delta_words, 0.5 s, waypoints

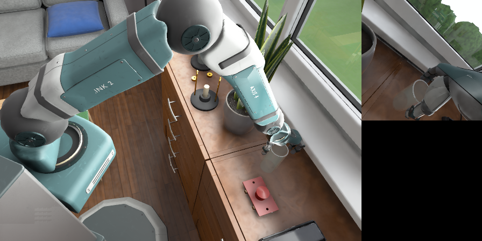R 344 694 400, 0 100 -1, 99 0 17, 80, tips 15 -1 124, 21 94 125, 4 95 126. Base. Camera 810, 3 80 59, 100 -3 0

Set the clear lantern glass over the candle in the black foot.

R right 0 tipaway 0 close 19t500511500i500489500m500491500 B500500500
